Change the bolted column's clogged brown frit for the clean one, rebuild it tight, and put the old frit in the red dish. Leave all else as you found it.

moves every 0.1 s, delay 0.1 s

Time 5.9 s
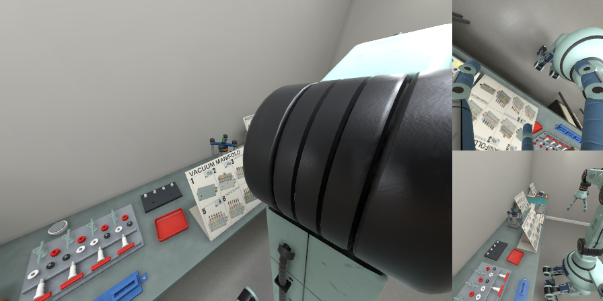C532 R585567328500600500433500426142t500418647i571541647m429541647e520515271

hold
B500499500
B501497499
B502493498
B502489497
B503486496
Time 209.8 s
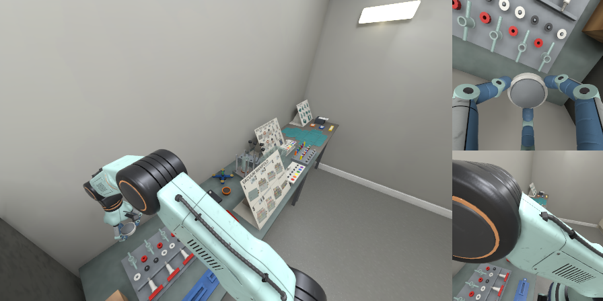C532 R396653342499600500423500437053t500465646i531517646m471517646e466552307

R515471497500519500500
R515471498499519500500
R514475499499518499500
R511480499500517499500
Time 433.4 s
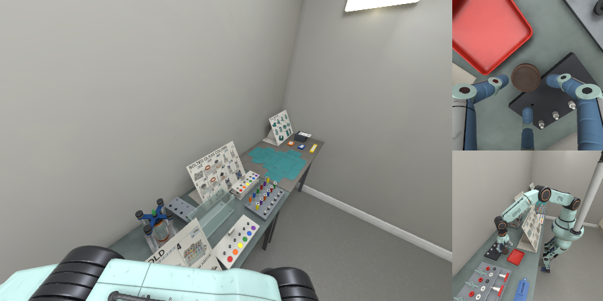C532 R366682268500600500415500553064t500460647i534520647m465520647e443579271

hold
R502507498502496502500
R504514496504493503500
R504518496504493504500
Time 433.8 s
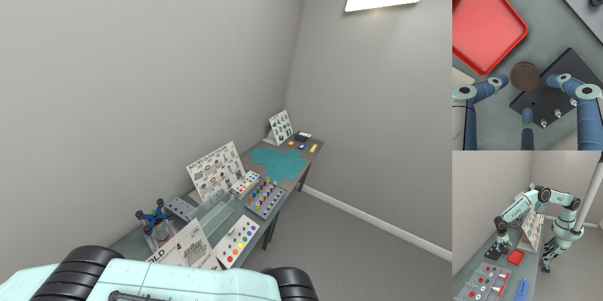C532 R366684268499600501416499554064t500460647i534520647m465520647e443579271

R504518496504494503500
R502516498
R500513500501499501500
R499510501
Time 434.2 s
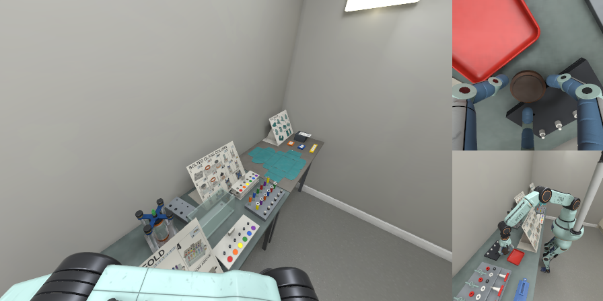C532 R367691267495600506412493547064t500460647i534520647m465520647e442581269

R500507501
R500505500
hold
Rt500505500i495497500m504498501
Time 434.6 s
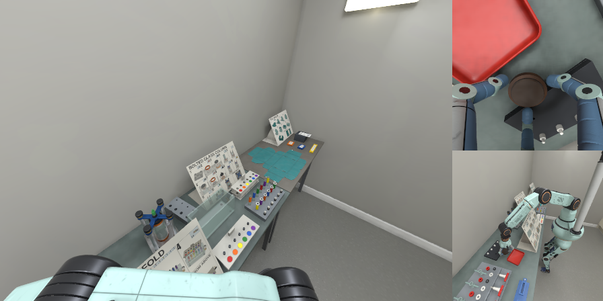C532 R366694267494600507412491547064t500460647i534520647m465520646e441582269

Rm504499501
Rt500505500
Rt500500499m504498501
Ri499500500
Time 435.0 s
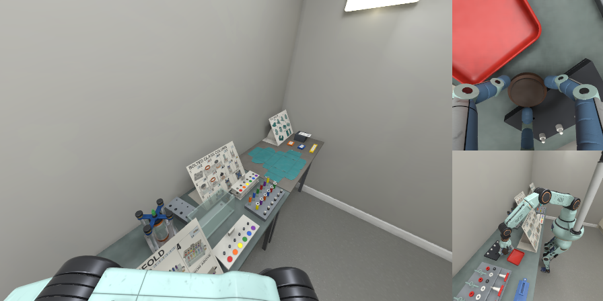C532 R366693267494600507412491547059t500463647i531518647m466519646e442582268

Rt500502499i498499499m501500500
Rt500507499i493496498m506498499
Rt500511498i488493496m511494498
Rt500513497i485491495m515492496
R500504500m513492497
Rt500512497i487490495
Rm510494498
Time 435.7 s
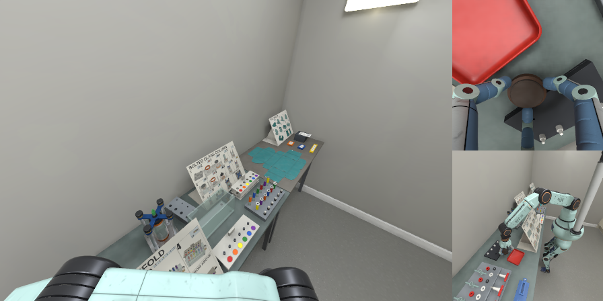C532 R367694267494600507412491547053t500465646i528517646m469518645e442582268

hold
hold
R500499500498499499500
R500494500498498498500
R500488501498497498500
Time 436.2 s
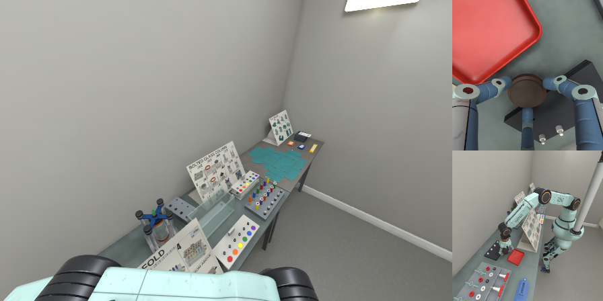C532 R367693267495600506411493546053t500465646i528517646m469518645e442582269

R501483499
R506480492498498499500
R513480483498497498500
R519488475499497498500i488489495m510492497
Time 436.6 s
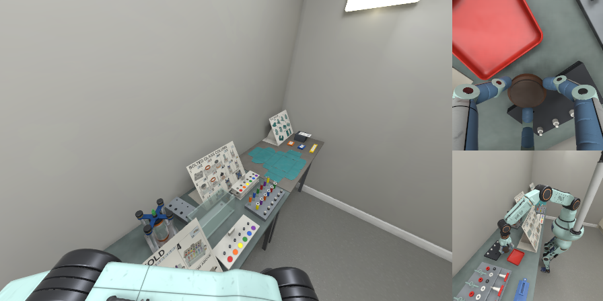C532 R369686265497600503410496543053t500465646i528517646m469518646e443578269

R523497470499498499500
R523501469499498499500
R522501470499497498500
R518501476498497498500
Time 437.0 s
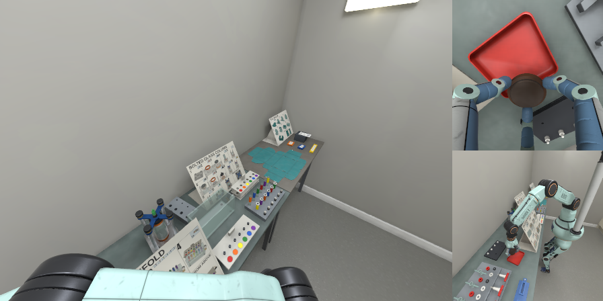C532 R380684250499600502408498538053t500465646i529517646m469517646e447568262

R513501483
R507500491499499499500
hold
hold
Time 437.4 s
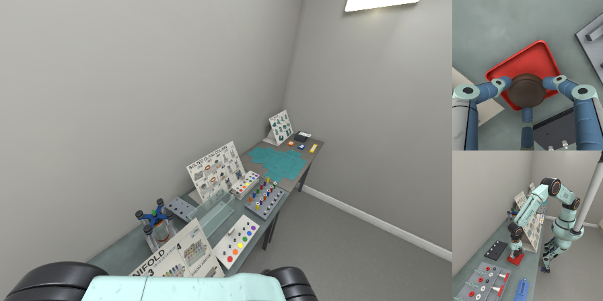C532 R383685245500600500407500537053t500465646i529517646m469517646e448566260

hold
R500507501
R499513501
R499516501i488488495m509493497
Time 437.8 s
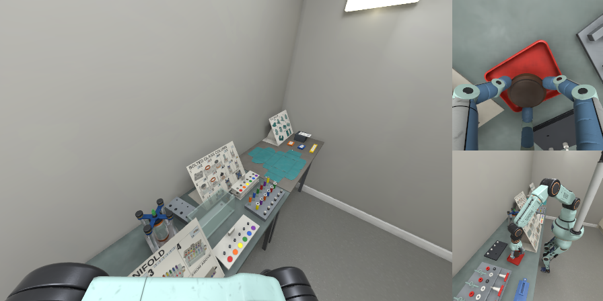C532 R383687246500600500407500537053t500465646i529517646m469517646e448567260

R500514500
R500510500
R500507500
R500506500
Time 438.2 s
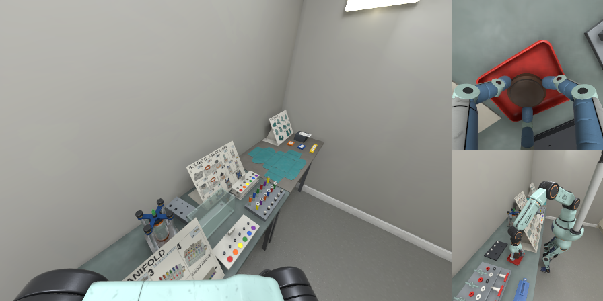C532 R383692246500600500407500537053t500465646i529516646m469517645e446571260

R500504500
R500502500
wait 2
R501502500t500506498i494494498m504496499
Rt500501500i499500500m501500500
R500502500t500498500i502501500m498501500
Rt500496500i504502500m496502500
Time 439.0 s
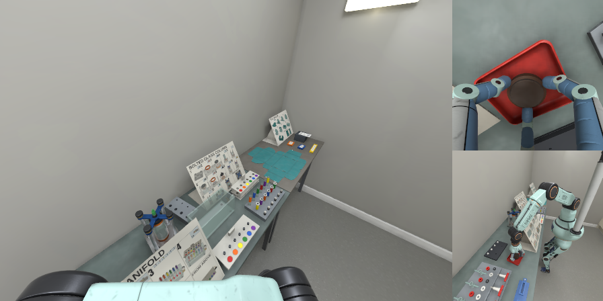C532 R383693246500600500407500537055t500463647i530517647m469518645e446572259

Rt500496500
hold
Ri503502500m499501501
Rm499501501
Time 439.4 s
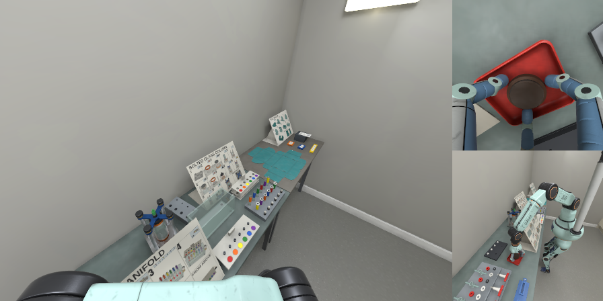C532 R383694246500600500407500537063t500459647i534519647m465520646e445573260

Ri502502500
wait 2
R500494500
R500486500
R500478500
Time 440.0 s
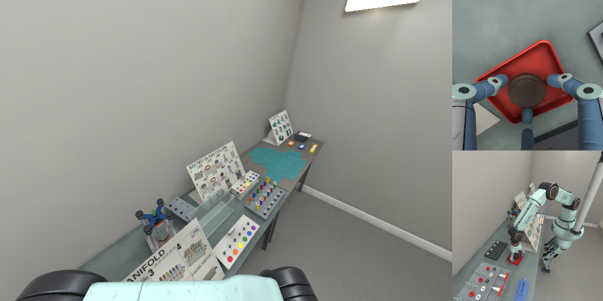C532 R383692246500600500407500537065t500459647i535520647m465520646e446572260

R500472499
R501463497
R503456495
R504453490
